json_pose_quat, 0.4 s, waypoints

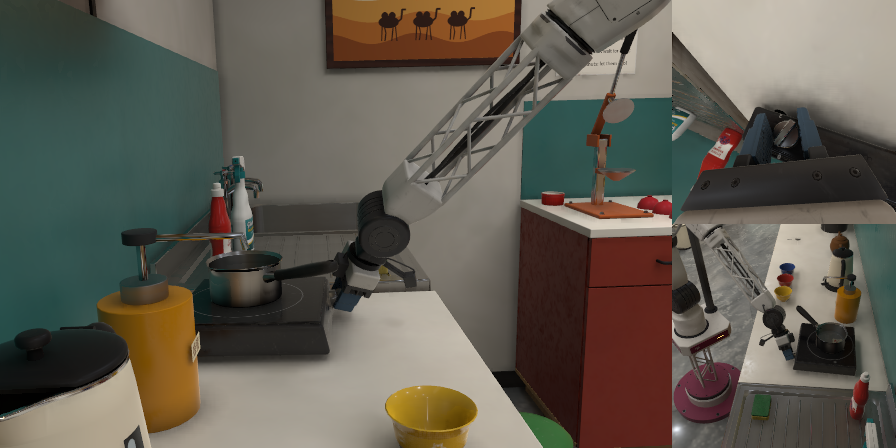R 772 169 39, 55 -1 -84, -67 59 -45, 33. Camera 43 965 392, 67 -72 -19, -73 -68 -3
{"arm": {"position": [0.772, 0.169, 0.039], "rotation": [0.251, -0.431, 0.856, -0.135], "gripper": 0.033}}

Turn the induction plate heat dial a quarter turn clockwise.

{"arm": {"position": [0.773, 0.169, 0.037], "rotation": [0.224, -0.400, 0.887, -0.051], "gripper": 0.000}}
